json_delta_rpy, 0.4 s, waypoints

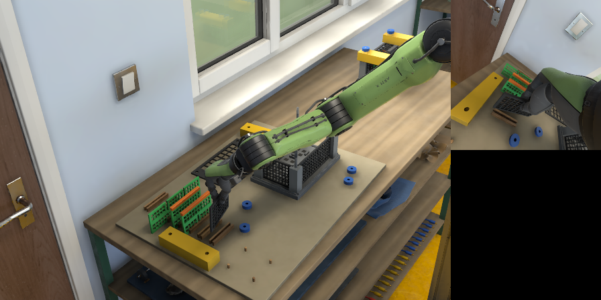R 462 -567 145, 0 -9 -100, 3 -100 9, 0, tips 13 37 125, 23 50 125, 6 55 125, -10 43 56. Base. Camera 1278 201 1037, -62 -56 -55, -64 77 -6

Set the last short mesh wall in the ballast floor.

{"arm": {"position": {"x": -0.4, "y": 0.4, "z": 42.1}, "rotation": {"roll": 0.3, "pitch": -0.1, "yaw": 0.1}, "thumb": {"thumb_x": 5.0, "thumb_y": 17.0, "thumb_z": -6.0}, "index": {"index_x": -1.0, "index_y": -3.9, "index_z": -2.0}, "middle": {"middle_x": -0.6, "middle_y": -5.6, "middle_z": -1.8}, "ring": {"ring_x": 0.0, "ring_y": -0.2, "ring_z": -0.2}}, "base": {"forward": -0.3, "left": 0.0, "turn_left": 0.0}}
